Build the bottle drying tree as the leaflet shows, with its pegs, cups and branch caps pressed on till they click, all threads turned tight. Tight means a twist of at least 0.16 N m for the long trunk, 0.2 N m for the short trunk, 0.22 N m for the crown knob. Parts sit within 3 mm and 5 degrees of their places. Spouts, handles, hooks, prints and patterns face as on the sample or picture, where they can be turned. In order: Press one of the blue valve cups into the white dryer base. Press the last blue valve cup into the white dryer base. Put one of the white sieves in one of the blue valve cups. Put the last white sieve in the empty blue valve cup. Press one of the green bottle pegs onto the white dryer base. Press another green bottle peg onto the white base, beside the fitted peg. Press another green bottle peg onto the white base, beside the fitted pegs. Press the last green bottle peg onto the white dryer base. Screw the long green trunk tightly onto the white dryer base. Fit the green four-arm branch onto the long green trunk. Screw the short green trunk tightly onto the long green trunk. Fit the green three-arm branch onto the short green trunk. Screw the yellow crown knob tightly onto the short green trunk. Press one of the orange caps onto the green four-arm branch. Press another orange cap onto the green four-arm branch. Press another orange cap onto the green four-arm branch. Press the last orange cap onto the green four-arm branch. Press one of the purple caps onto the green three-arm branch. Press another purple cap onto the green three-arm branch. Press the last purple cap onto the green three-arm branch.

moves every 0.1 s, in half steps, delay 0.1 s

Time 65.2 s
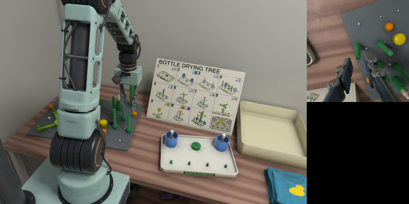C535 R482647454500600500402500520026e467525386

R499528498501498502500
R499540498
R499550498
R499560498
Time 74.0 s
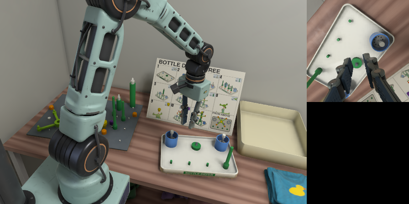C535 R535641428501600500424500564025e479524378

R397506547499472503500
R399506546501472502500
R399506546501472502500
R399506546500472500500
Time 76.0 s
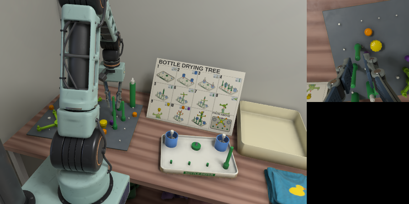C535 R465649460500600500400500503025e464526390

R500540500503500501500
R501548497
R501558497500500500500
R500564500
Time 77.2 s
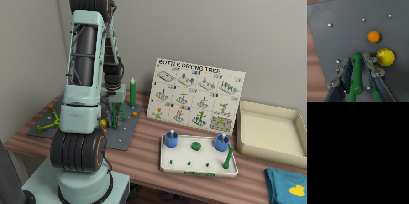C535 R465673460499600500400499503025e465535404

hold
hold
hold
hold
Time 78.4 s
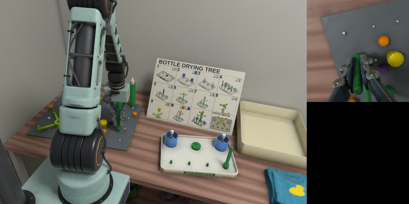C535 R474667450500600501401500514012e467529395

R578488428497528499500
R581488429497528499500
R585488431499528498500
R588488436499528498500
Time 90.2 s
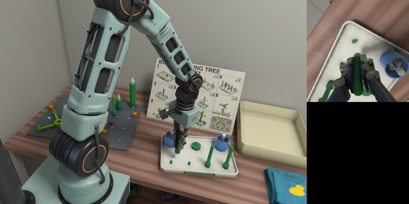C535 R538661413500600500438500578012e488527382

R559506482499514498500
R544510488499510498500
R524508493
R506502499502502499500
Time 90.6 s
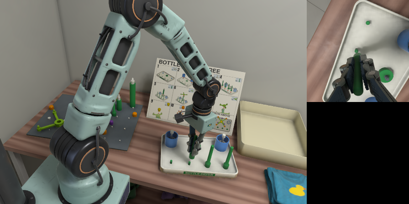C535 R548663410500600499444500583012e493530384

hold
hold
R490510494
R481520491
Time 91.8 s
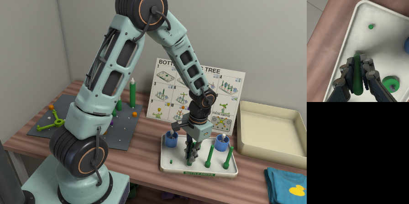C535 R546671409501600500445500583012e496532386

R501502502500500500500
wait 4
R501500502
R501498502
hold
hold
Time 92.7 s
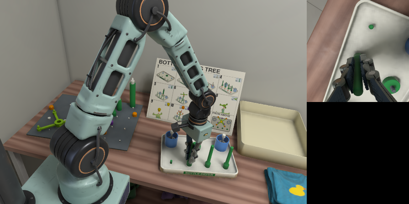C535 R546671409501600500445500583012e496532386

R501498502500500500513
hold
hold
hold
hold
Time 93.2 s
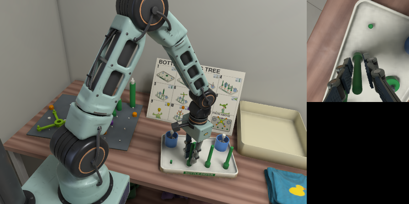C535 R546671409501600500445500583025e496532386

hold
R500486500
R500460500
R500432500498500501500
R500412500
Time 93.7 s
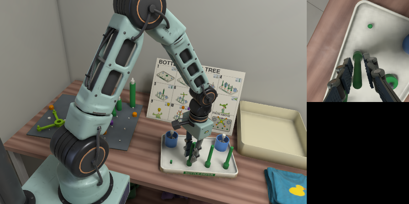C535 R546665409501600500445500583025e492529383

R496404505501498502500
R487406513501496502500
R469424530498490501500
R443452552498480501500
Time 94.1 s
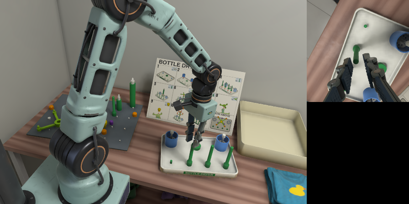C535 R544644411500600500443500582025e481523374

R424476568500474500500
R419496571500472500500
R418504574501472502500
R418508574499472503500
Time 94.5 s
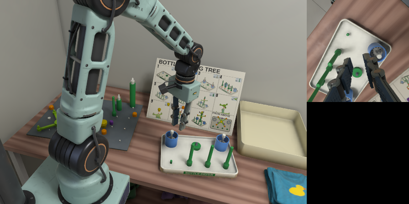C535 R527640425501600500428501569025e475522374

R417508575501472502500
R417508575501472502500
R417506575501472502500
R417506575500472500500
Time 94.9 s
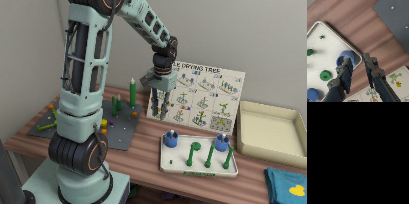C535 R509641442500600499415500552025e473523380

R419508571500474500500
R417508572501472502500
R418508574503472501500
R418506574503472501500
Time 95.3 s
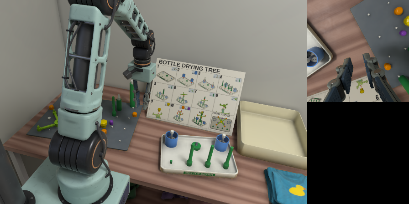C535 R490643458500600499406501533025e470526389

R417506572501472502500
R419508571501474502500
R424510568501474502500
R433512560500476500500
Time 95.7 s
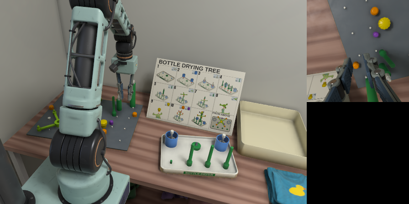C535 R472644474500600499401500513025e467532400

R445514549502482499500
R459516536503486501500
R474512522
R492506510501498502500
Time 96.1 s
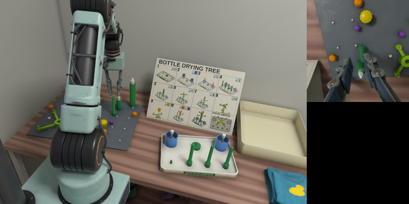C535 R461647483500600499400500499025e464537407

hold
hold
R500500500
R500510500
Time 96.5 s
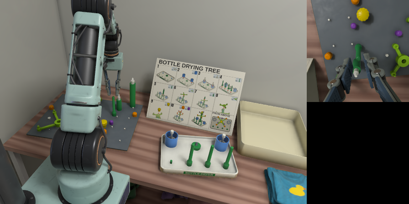C535 R460648484500600500400500499025e464537407

R500526500503500501500
R500546500
R500564500
R500574500
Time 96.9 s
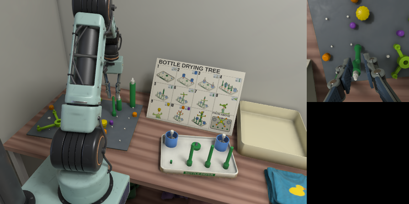C535 R460655484499600501400499499025e464540411

R500570500
R500560500
R500546500
R502530499
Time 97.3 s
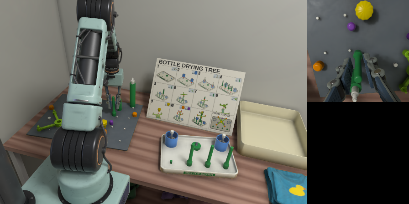C535 R460670484499600501400499499025e464545417

hold
R500502500
hold
hold
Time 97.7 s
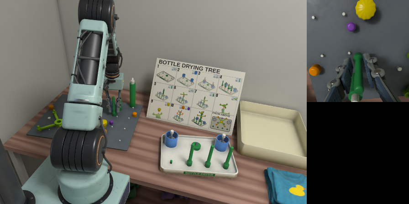C535 R460672484499600501400499499025e465546417

R500500500500500500475
hold
hold
hold
hold
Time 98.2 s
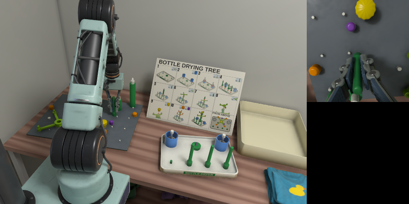C535 R460672484499600501400499499012e465546417

hold
R500492500
R500476500
R508472490500502500500
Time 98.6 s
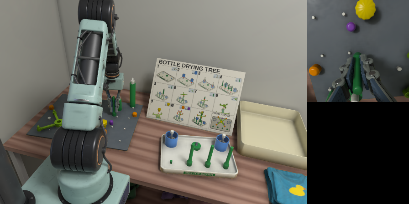C535 R460671484499600501400499499012e464545416

R526482473499508498500
R544492453499516498500
R558492440498522501500
R568490430498524501500
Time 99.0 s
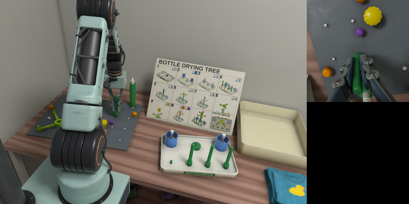C535 R467668477500600501400500508012e467539410

R574490424499526498500
R571490423499526498500
R573490422498526501500
R573490422498526501500
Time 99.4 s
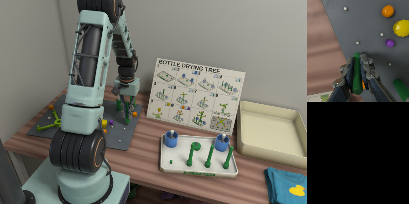C535 R483665460500600501404500527012e472532399

R573490422497526499500
R572488425499526498500
R572490425500526500500
R573490422498526501500
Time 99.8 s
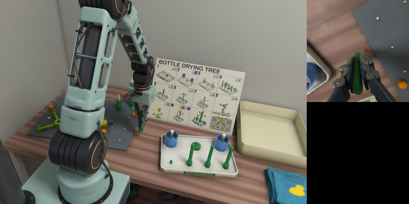C535 R499663443500600501411500546012e476527389

R573492422497526499500
R574492424499526498500
R574494424499526498500
R568496427499526498500
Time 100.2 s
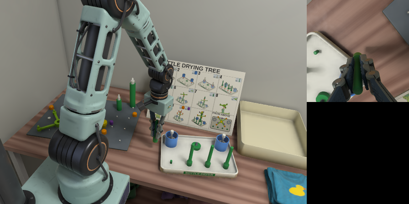C535 R516661426500600501422499563012e480525381

R557500439497522499500
R546504452497516499500
R536510462500512500500
R523510477500508500500
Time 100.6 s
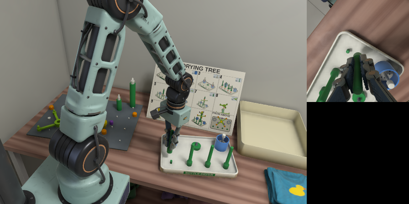C535 R528662414500600500433500574012e484525379

R510504489
hold
hold
R491508493
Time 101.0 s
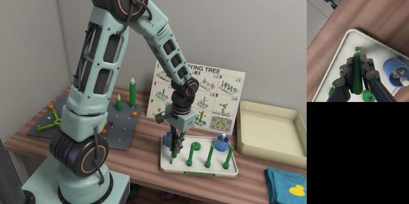C535 R530663411500600500434500575012e485525379

R483518487
R488520491
R496516498
R500516500
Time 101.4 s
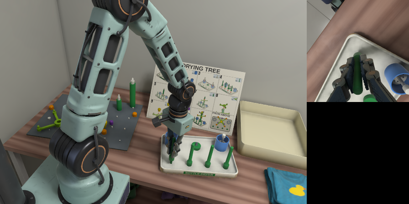C535 R528666410500600500434500575012e486526380

R499518498
R498522501
R498528501
R498532501
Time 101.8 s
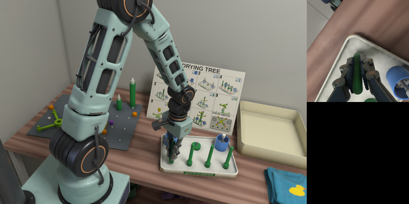C535 R528670410500600500434500576012e488527383

R500534500500500500500
R500530500
hold
hold
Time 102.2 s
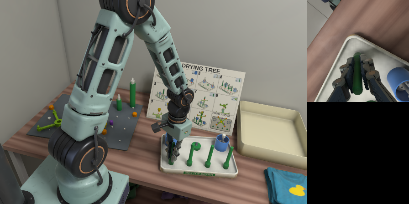C535 R528671410500600501434500575012e489528383

R498514501
R498500501
R500496500
hold
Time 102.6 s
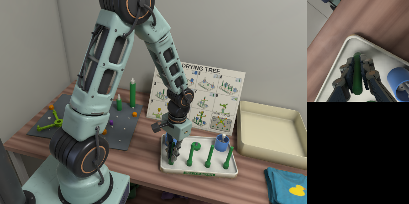C535 R528671410500600500434500576012e488528383

hold
R500496500500500500530
hold
hold
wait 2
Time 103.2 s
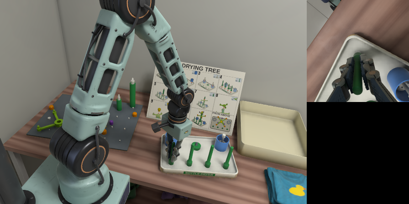C535 R528671410500600500434500576021e488527382

hold
hold
hold
R498488501
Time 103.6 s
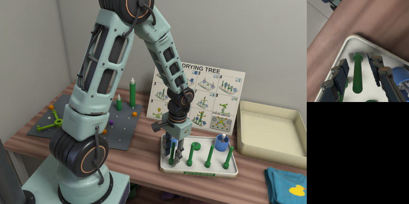C535 R528671410500600500434500576042e488527382

R499464503
R498438504500498500500
R497416506
R497410506500498500500
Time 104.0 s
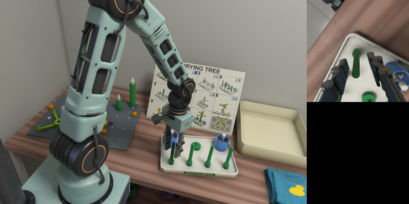C535 R527658410500600500434500575042e480523375

R496410509500496500500
R487426526498488501500
R476452554498478501500
R466472576498468501500
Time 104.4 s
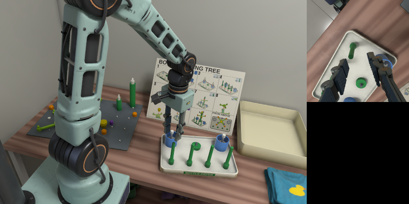C535 R524641417501600500427500568042e473520367

R461484583500464500500
R459488584501464502500
R458490585501464502500
R459490587500464500500
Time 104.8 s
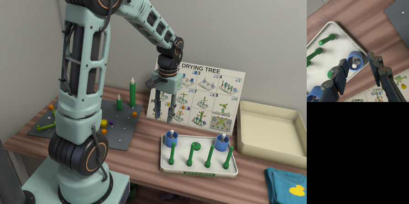C535 R515638435500600500411500546042e474522374

R459490584500464500500
R460490586501464502500
R459490584501464502500
R459490584503464501500
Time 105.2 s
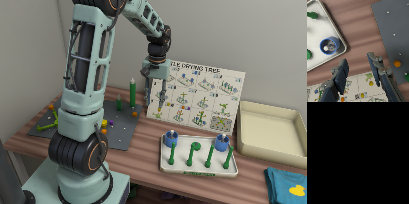C535 R506636454500600499402500519042e475525384

R461488583503464501500
R461488583500464500500
R459490587500464500500
R459490587502464499500
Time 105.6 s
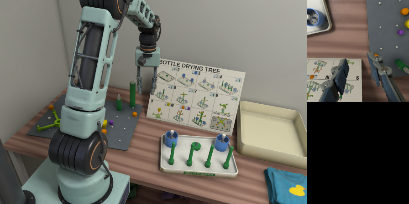C535 R497633473500600499400500492042e476530395

R459490584503464501500
R459490584503464501500
R459490587500464500500
R461494579500466500500
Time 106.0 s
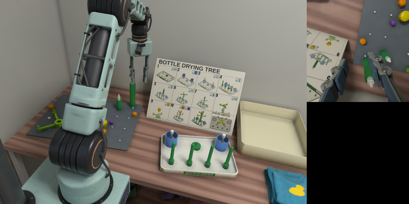C535 R488630492500600499406500465042e476539408

R468500568502470499500
R474506555503476501500
R479514543503482501500
R487516526502490499500
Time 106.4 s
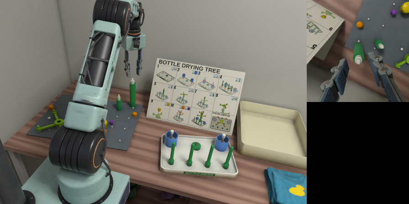C535 R482632504500600500415500448042e475548418

R494508510500496500500
hold
hold
hold
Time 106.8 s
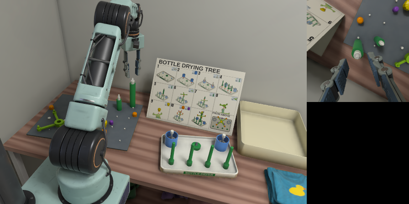C535 R481633505500600500416500446042e475549419

R502514499501500502500
R503528498
R503542498
R501552497
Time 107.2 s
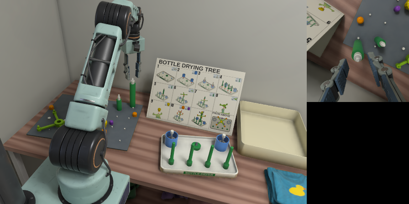C535 R482638505499600500416500446042e475550420

R502554499
R502550499
R500540500
R500532500
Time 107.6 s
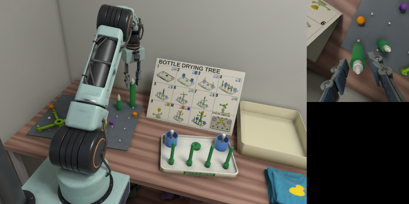C535 R482649505499600500416500446042e476553422

R500518500
hold
R500498500
hold
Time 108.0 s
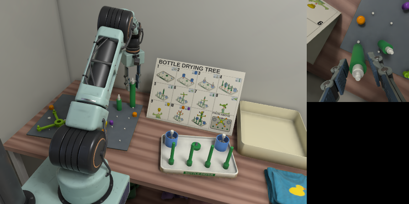C535 R482651505499600500416500446042e476553422

R500500500500500500460
R500500500500500500460
R500500500500500500460
hold
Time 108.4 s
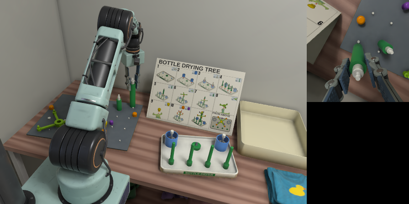C535 R482651505499600500416500446029e476553422

hold
hold
R500498500
R500484500
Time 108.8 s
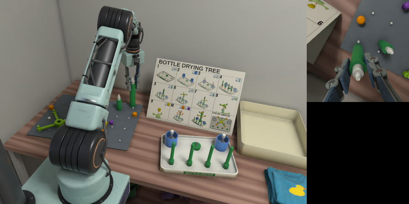C535 R482651505499600500416500446029e476553422

R501470497
R507468480500492500500
R514474457500482500500
R522472436500476500500
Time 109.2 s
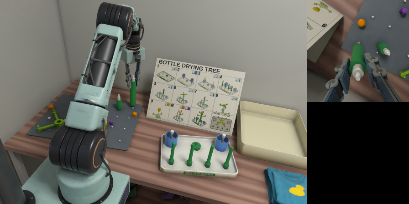C535 R483645500500600501420500441029e477548417

R530470422500470500500
R535470414498466501500
R538474415497466499500
R543474419497464499500
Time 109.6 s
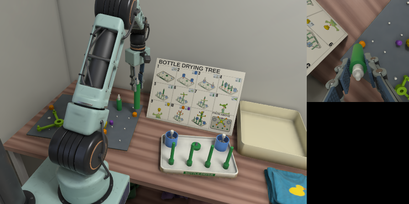C535 R491639482500600501437501423029e480535402

R545474420498464501500
R550474424498466501500
R552476427498466501500
R556476430498464501500
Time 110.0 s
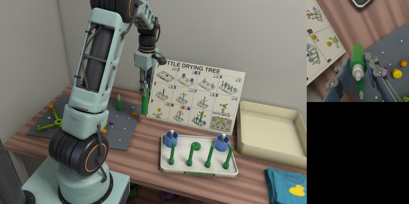C535 R502634465500600501460501408029e482528388

R557476431497464499500
R562476436497464499500
R564476439498464501500
R569476440500464500500
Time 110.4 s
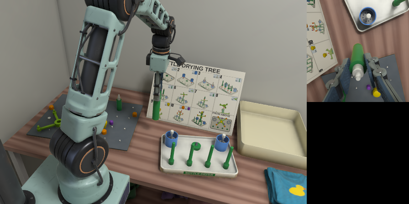C535 R515628451500600501487501401029e482524377

R571480444500464500500
R575488446497464499500
R578498451499466498500
R578512456500466500500
